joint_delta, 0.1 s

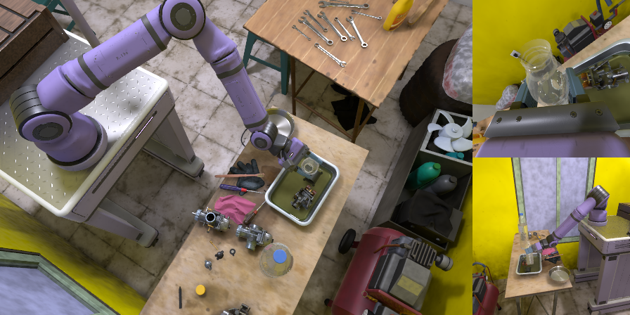R joints -61 70 -41 99 33 -34 -123, 929 255 158, 94 2 -34, -16 -85 -50, 49. Camera 939 -145 1099, -24 30 -92, 86 51 -5

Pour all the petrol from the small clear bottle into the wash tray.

R503495540486496466550497
